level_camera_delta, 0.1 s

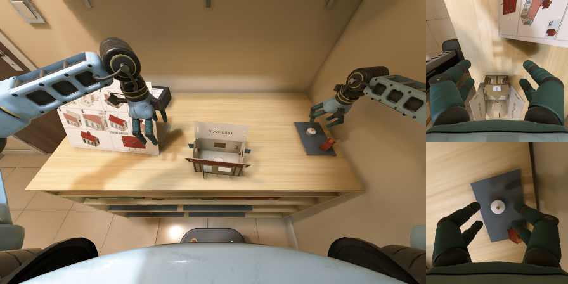R 476 453 448, 6 98 19, 96 0 -29, 54, tips 18 -35 131, 19 35 131, -19 35 131, -19 -35 131. L -196 362 316, 0 100 0, 11 0 99, 85, tips 18 51 131, 19 -51 131, -19 -50 131, -19 50 131. Base. Head 0 54. Camera 552, 0 81 59, 100 0 0

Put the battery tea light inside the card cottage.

R500504500500500500501t500500500i500501500m500500500r500500500 L500500500500500500502t500503500i500497500m500498500r500503500 B500500500
